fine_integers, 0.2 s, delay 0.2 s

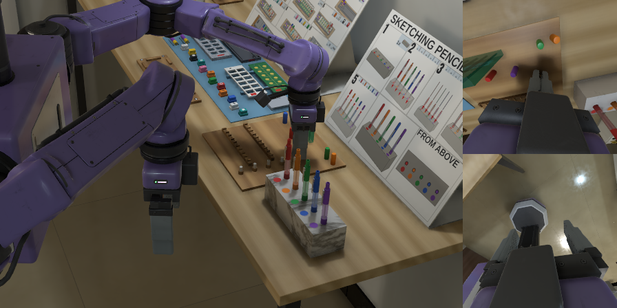R 341 -202 246, 0 0 -100, 0 -100 0, 94. L 572 312 30, 0 -9 -100, 3 -100 9, 6. Base. Camera 442 -1065 953, -1 83 -56, 100 2 2
34064,-20183,24572,-31404,-28,-20,9400,57212,31223,3032,30524,494,40,552,0,0,0

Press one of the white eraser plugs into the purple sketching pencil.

34077,-20180,24568,-31405,-28,-20,9400,57424,29983,5947,30571,499,-23,711,-7,-2,-5
